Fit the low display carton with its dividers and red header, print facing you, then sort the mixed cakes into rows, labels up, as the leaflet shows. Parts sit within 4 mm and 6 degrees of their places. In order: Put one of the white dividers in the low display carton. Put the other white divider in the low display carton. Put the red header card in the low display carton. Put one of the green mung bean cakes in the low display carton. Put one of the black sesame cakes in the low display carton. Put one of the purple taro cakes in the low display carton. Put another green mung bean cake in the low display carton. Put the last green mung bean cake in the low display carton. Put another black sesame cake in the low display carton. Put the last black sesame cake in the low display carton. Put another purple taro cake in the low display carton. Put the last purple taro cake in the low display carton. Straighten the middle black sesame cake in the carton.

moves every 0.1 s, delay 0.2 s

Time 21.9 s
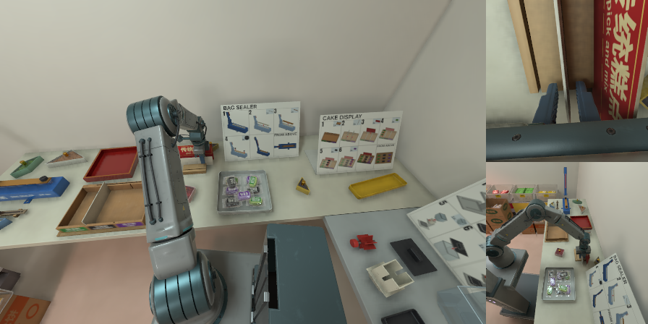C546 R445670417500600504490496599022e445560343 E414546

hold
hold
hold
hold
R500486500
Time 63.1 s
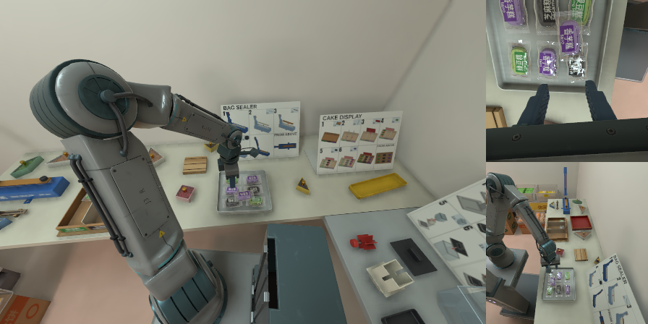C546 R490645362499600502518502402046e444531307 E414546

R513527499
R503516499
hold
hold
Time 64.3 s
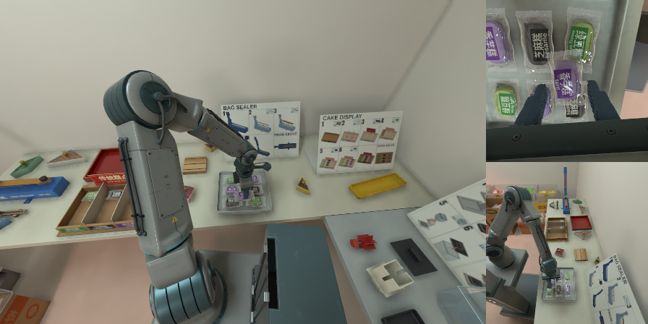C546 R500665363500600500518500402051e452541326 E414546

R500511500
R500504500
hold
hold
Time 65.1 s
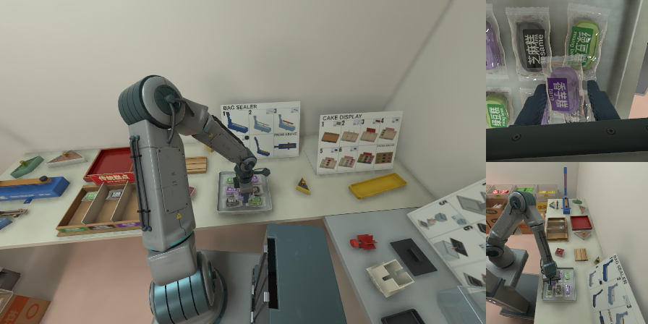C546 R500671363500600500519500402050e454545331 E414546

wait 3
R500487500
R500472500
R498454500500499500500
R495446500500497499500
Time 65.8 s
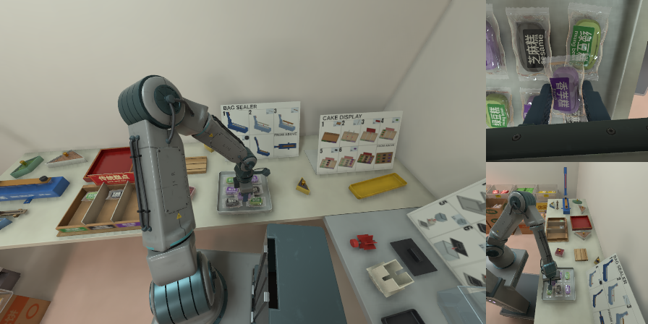C546 R500670362500600500519500402037e453544330 E414546

R482447500499488499500
R469456500498478499500
R458472500497470499500
R453487500497466499500
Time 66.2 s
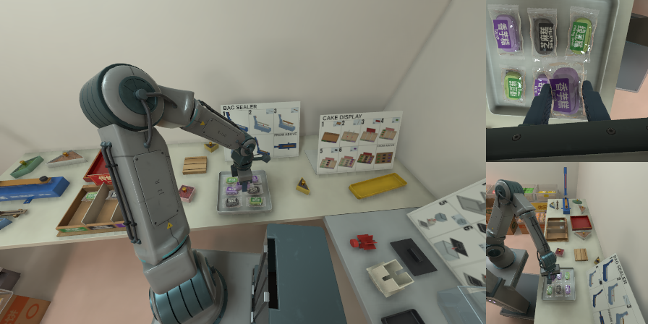C546 R497650363500600500525500403037e449534316 E414546

R451497500497465498500
R451499500498465498500
R452500500498465498500
R452500501499465498500
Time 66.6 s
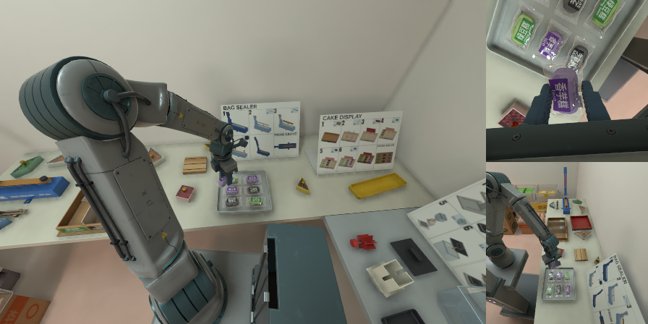C546 R479643362503600497565496424037e446529303 E414546

R452500501499465498500
R451500501499465498500
R452499501499465498500
R452500501500466498500
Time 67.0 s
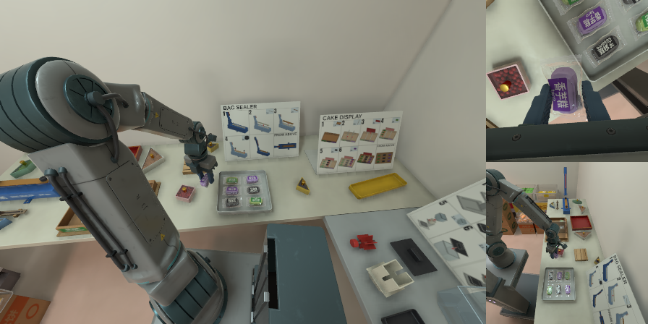C546 R459643362508600498593492464037e443528297 E414546

R452500501500466498500
R451500501500465498500
R451500502501465498500
R451500502501466498500
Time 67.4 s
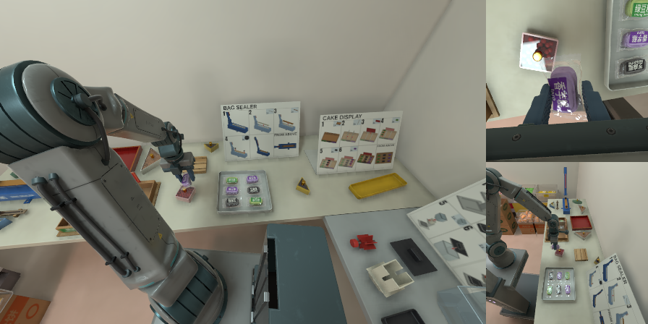C546 R440643362511599503599489512037e439528294 E414546

R451500502502466498500
R451500502502465498500
R450500501502465498500
R450500501502465499500
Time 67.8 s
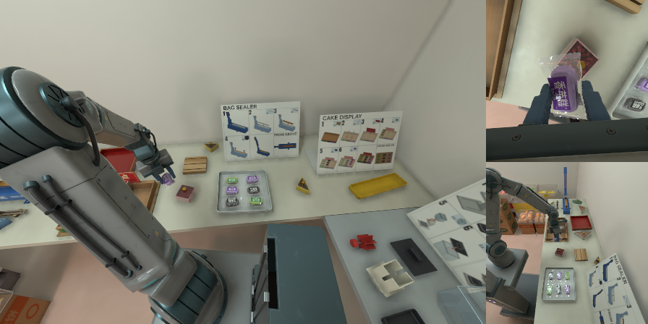C546 R420643363512599510581485556037e434529293 E414546

R450500501502466499500
R450501502502466500500
R450507503502466500500e483510506
R453516505502468500500e480514511
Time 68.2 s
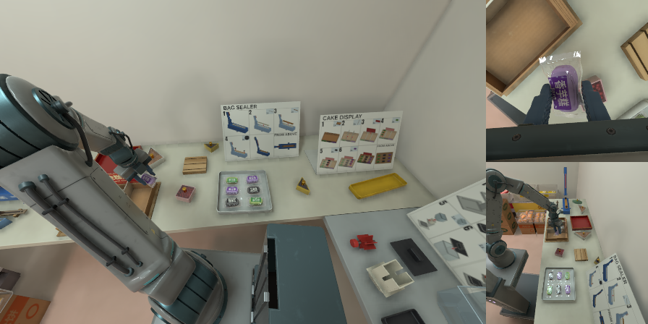C546 R402643363508598517550482585037e430531293 E414546

R465529507502476500500
R479538510501486501500
R492537509501494501500
R498528507
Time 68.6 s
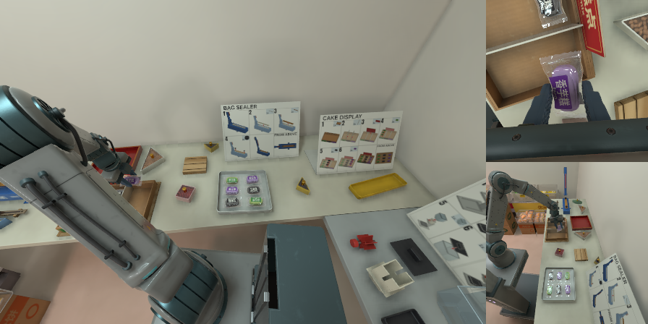C546 R381649365499598522504478598037e422536297 E414546

R500515503
hold
hold
hold
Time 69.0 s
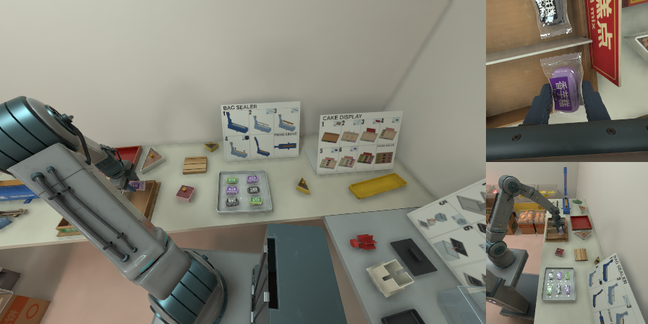C546 R379661368498597523499477597037e417542303 E414546

R500509500
R500519501500499500500
R500527502500498499500
R500528502
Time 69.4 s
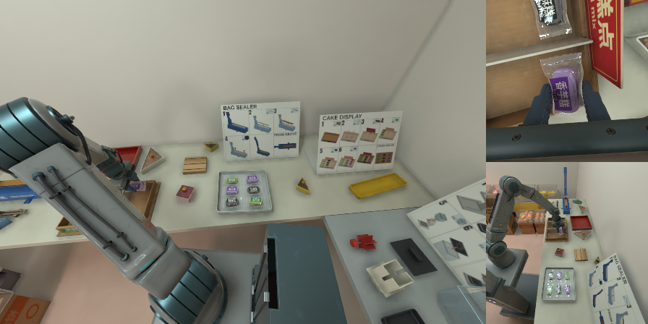C546 R379663368497597523499477597037e416543304 E414546

R500525501
R500520501
R500513503
R500507503
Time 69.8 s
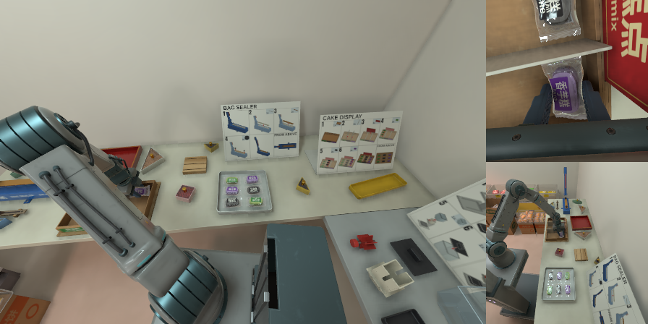C546 R379673369498597523497477597037e412549308 E414546

R500503503
hold
hold
hold
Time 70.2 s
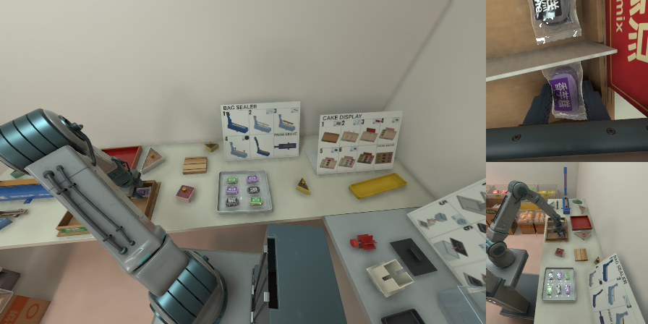C546 R379676370498597523497477597037e410551310 E414546

R500500500500500500509
hold
hold
hold
hold
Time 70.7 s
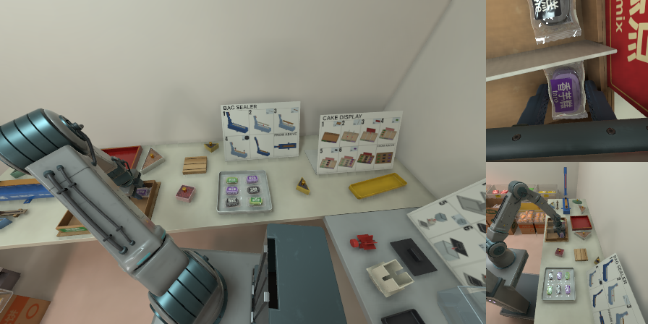C546 R379676370498597523497477597046e410551310 E414546

hold
R500487497
R500471494
R501454493
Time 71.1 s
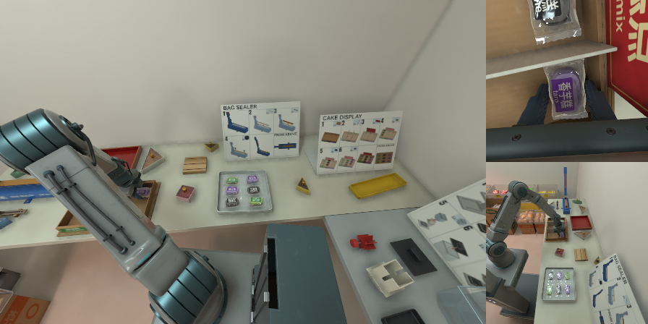C546 R379676370498597523497477597046e410551310 E414546

R502445495
R508440497499505500500
R518442498499512500500
R538460498498525500500
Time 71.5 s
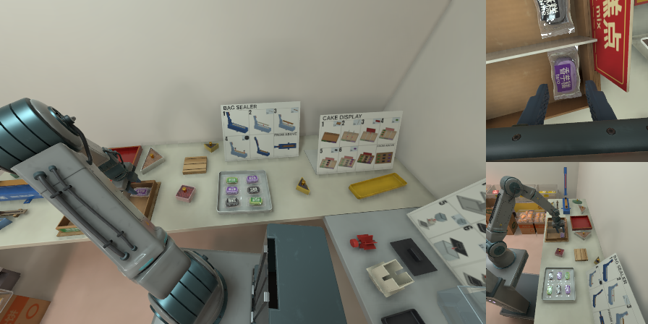C546 R379663368497597523497477597046e417542303 E414546

R554482496497536500500
R564497495497542500500
R564500494497542500500
R564500494497542501500
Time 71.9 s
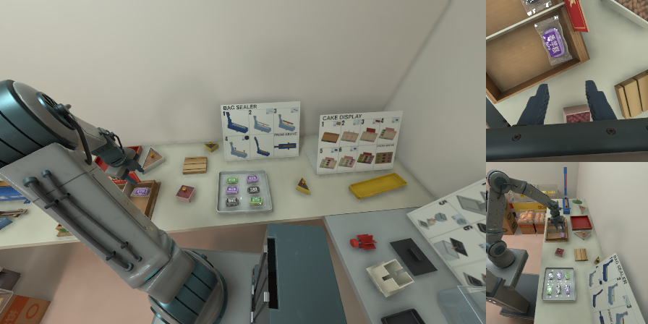C545 R390644367502598521520479596046e427533296 E414546

R564500495498543502500
R564500495498543502500
R563500494498542502500
R562500494499542502500
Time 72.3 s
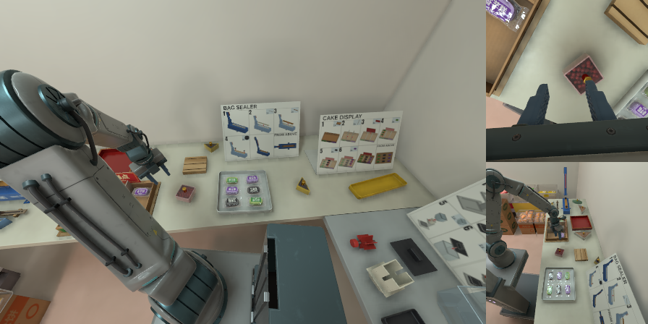C546 R419644364511599511576484563046e433530294 E414546

R562500494499542502500
R562500494500542502500
R561500495500543503500e509500509
R561500495500542503500
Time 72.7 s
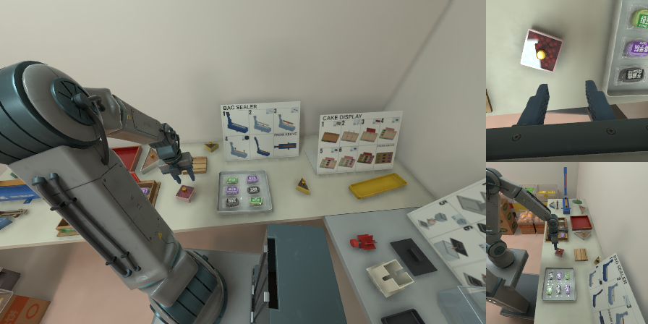C546 R441644362512599503598488517046e440528295 E414546

R561500495501542502500
R562500496502542502500
R561500496502542502500
R561500496502542502500
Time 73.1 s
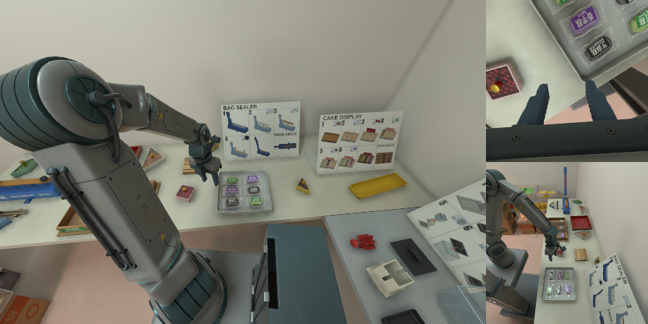C546 R466644361507600497591492459046e444528299 E414546

R561501496502542501500
R561506496503541501500
R557513497503539501500
R543527498502530500500
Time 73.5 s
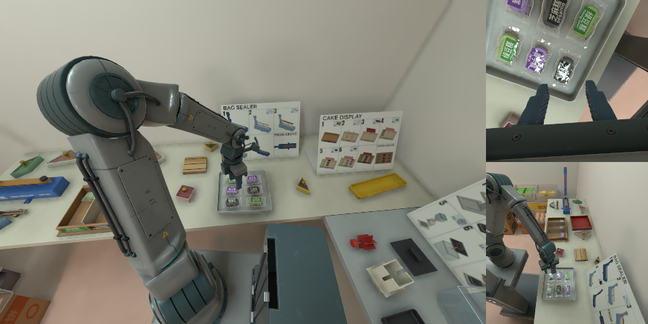C546 R494644359501600497546497411046e449530308 E414546

R527539499501519500500
R512539499501509499500
R505531499
R500517499
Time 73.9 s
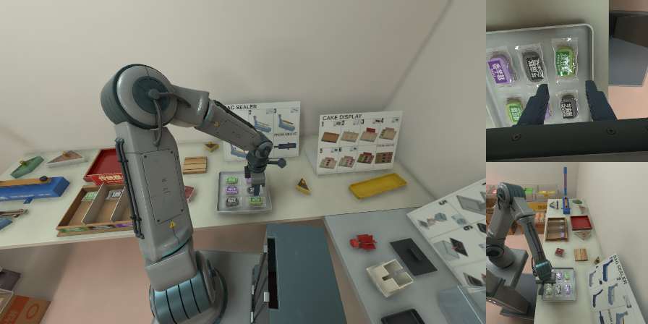C546 R512654358499600500504500400046e455538323 E414546

R499506500500499500500
hold
hold
hold
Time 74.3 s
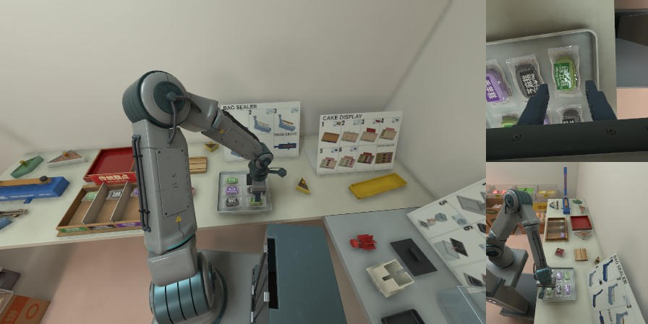C546 R513662358500600500501500400046e458542329 E414546

R500511500500500500505
R500521501500501500500
R500528501
R500527501
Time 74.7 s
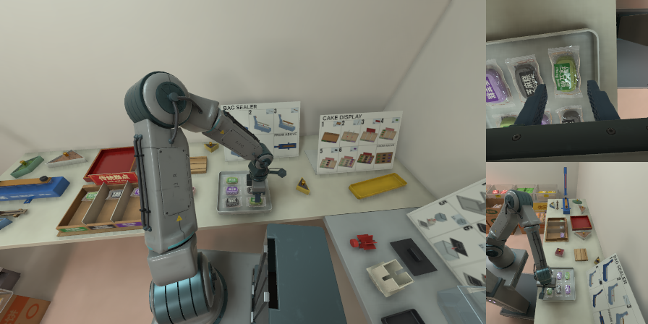C545 R513663359500600500501500400051e458542330 E414546

R500525500
R500520500
R500511500
hold
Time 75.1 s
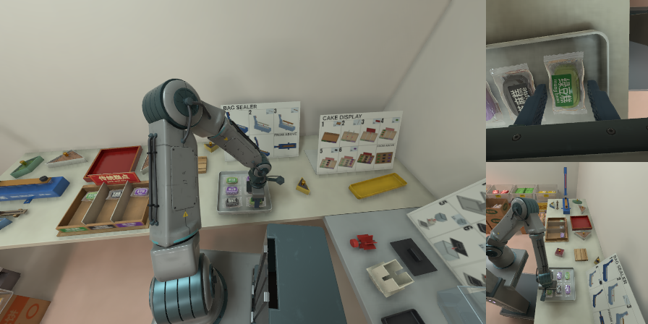C546 R513675359500600500500500400051e461548336 E414546

R500500500
hold
hold
R500500500500500500485
hold
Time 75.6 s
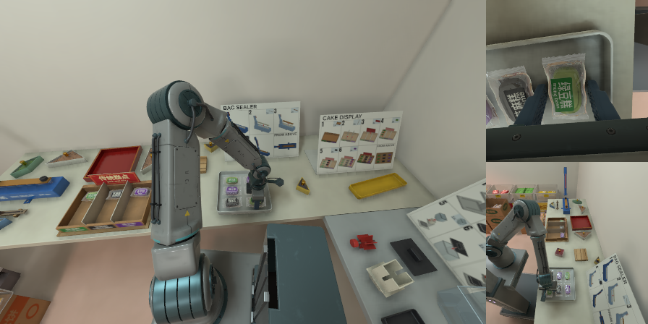C546 R513677359500600500501500400051e463550338 E414546

hold
hold
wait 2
R500485500
R500469500
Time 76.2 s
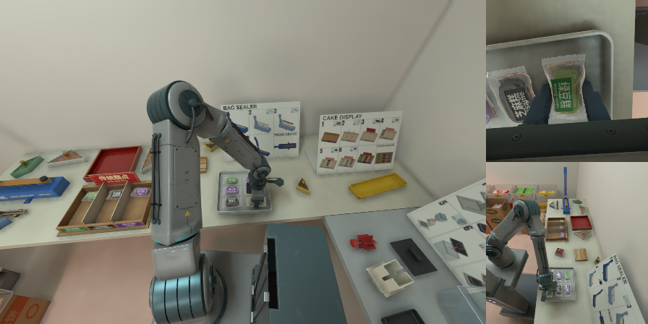C546 R513677359500600500501500400037e463550338 E414546

R500452500
R498443500500499500500
R489439500500495500500e478471459
R476443499500489500500
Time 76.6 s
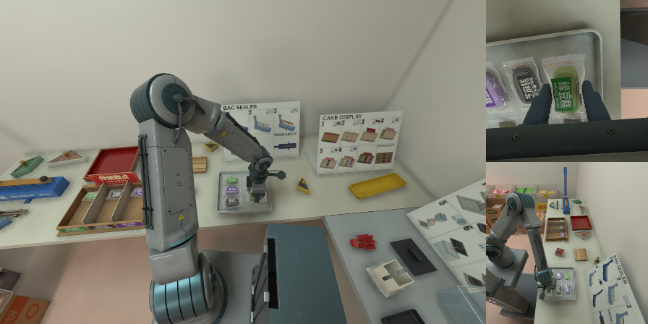C546 R513664359500600500501500400037e459544331 E414546

R457460498499480500500
R442478497499472500500
R433492497499467500500
R431498497500466500500
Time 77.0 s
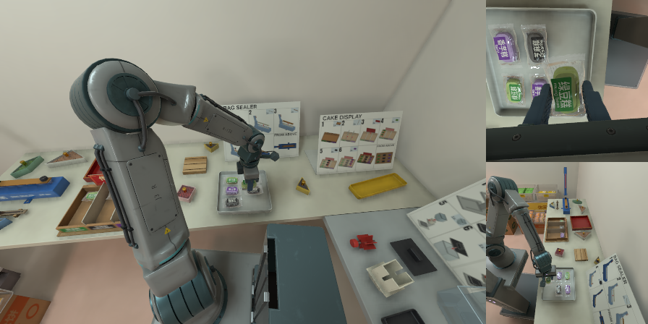C546 R501644358500600500520500402037e451532313 E414546

R432500498500467500500
R432500498500467500500
R432500497499467501500
R432500497499467501500
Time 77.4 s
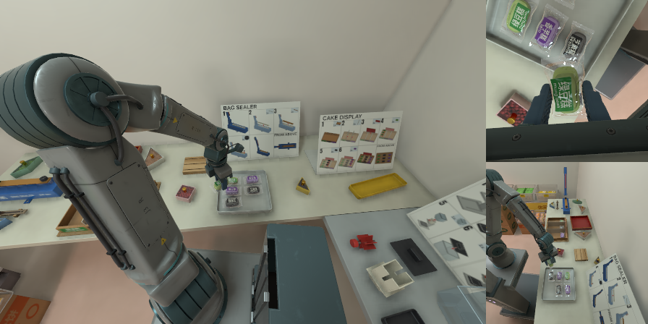C546 R473643357501600500562500422037e447526297 E414546

R432500498500467501500
R431500498500467500500
R432500497500467500500
R432500497500467501500
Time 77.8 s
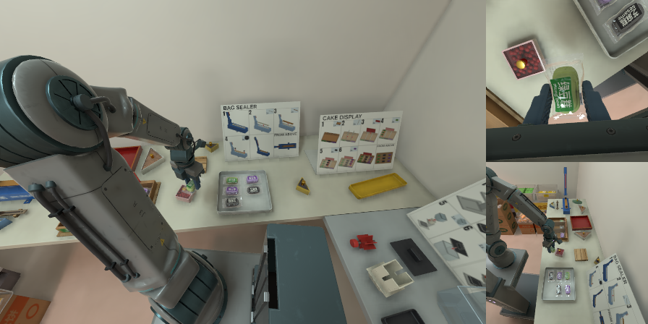C546 R449643356500600500588500453037e444525291 E414546

R432500497499467501500
R432500497499468501500
R432501497500468500500
R432501497500467501500
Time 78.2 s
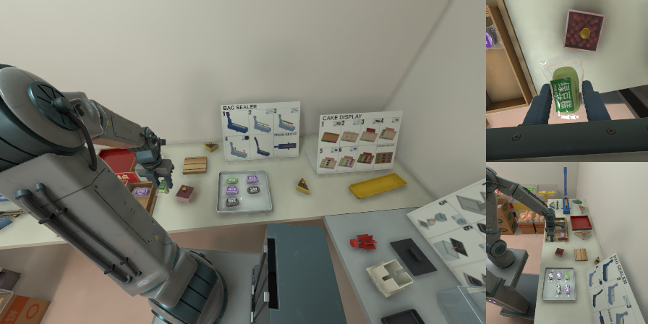C546 R418643354500600500600500504037e437527289 E414546

R432500497500467501500
R432500498500467501500
R432500497500467500500
R432500497500467500500e469521506
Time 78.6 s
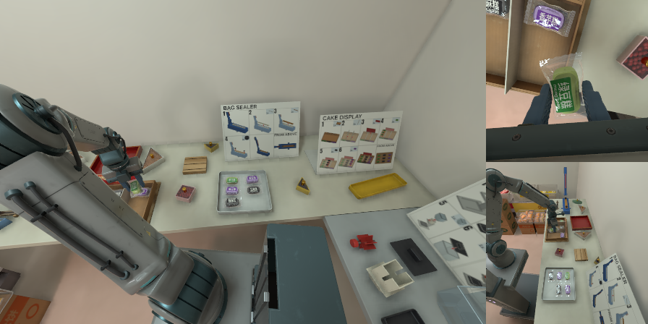C546 R391643352500600500588500548037e427532291 E414546

R432500497500467500500
R432501497500467501500
R433500498499468501500
R434501498499468501500
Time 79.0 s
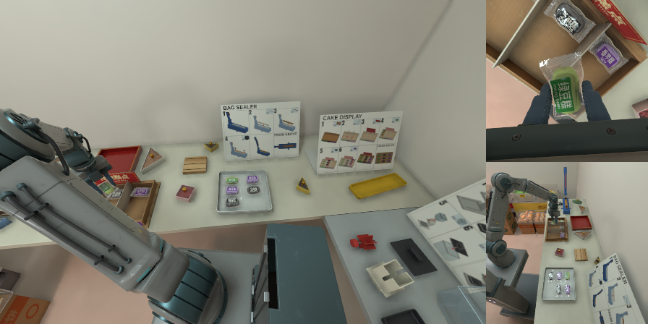C546 R363643351501600500556499583037e415540293 E414546

R436507498500469500500
R441515497500471500500
R457529498500480501500
R476540500500488501500
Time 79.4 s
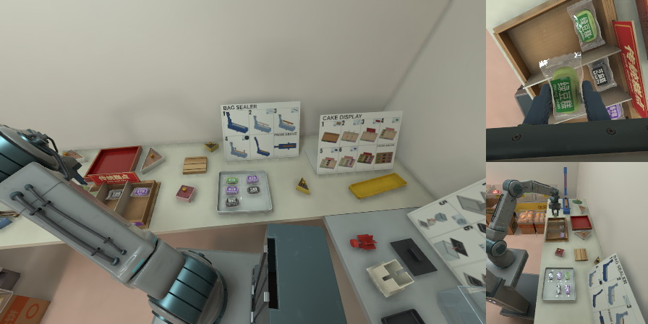C546 R337644350501600500515500599037e402552298 E414546

R491539500
R497531500
R500517500
hold
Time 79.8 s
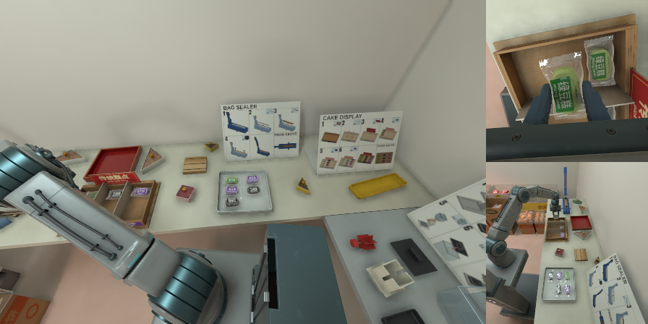C546 R327658349501600500499500600037e394566303 E414546

hold
hold
hold
R500511500500498500500
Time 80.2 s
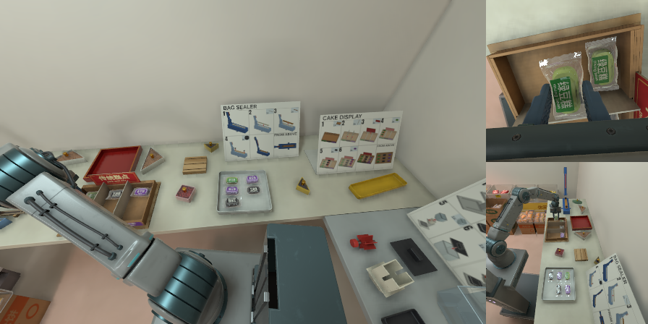C546 R327661349500600500500500600037e393567303 E414546

R500523499500497500500
R501532499500497500500
R501530499500497500500
R501525500
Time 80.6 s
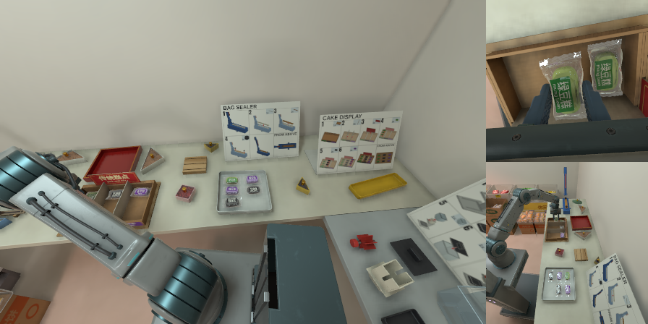C546 R327667349500600500497500600037e392569304 E414546

R500518500
R500510500
hold
hold
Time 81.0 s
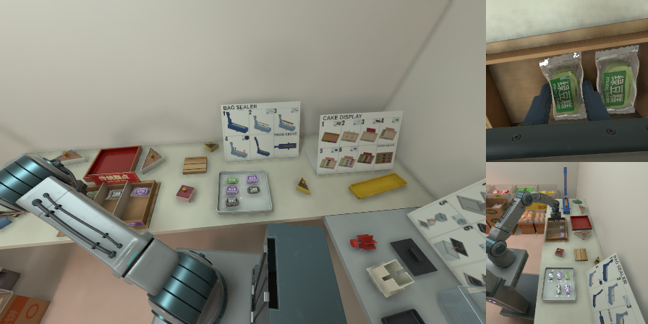C546 R328677349500600500495500600037e390574305 E414546

R500500500500500500509
hold
hold
hold
